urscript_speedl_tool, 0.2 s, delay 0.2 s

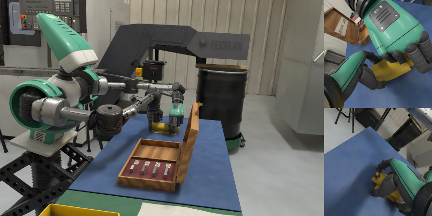R -32 473 1313, 0 100 0, 11 0 99, 66, tips 15 6 124, 24 87 125, 7 87 125, -10 40 66, -22 39 60. L 78 472 1300, 1 100 0, 13 0 99, 67, tips 15 -6 124, 24 -88 125, 6 -88 125, -10 -40 66, -22 -39 60. Base. Camera 1344, 1 27 96, 100 -5 0

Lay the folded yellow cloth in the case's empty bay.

speedl(in_tool([0.001, -0.001, 0.004, 0.01, 0.02, 0.00]), a=5) # right
rq_move(80) # right
set_thumb([0.000, 0.000, 0.000]) # right
set_index([0.000, 0.000, 0.000]) # right
set_middle([0.000, 0.000, 0.000]) # right
set_ring([0.000, 0.000, 0.000]) # right
set_little([0.000, 0.000, 0.000]) # right
speedl(in_tool([0.000, -0.001, 0.003, 0.00, 0.00, 0.00]), a=5) # left
rq_move(79) # left
set_thumb([0.000, 0.000, 0.000]) # left
set_index([0.000, 0.000, 0.000]) # left
set_middle([0.000, 0.000, 0.000]) # left
set_ring([0.000, 0.000, 0.000]) # left
set_little([0.000, 0.000, 0.000]) # left
set_base([0.000, 0.000, 0.00])
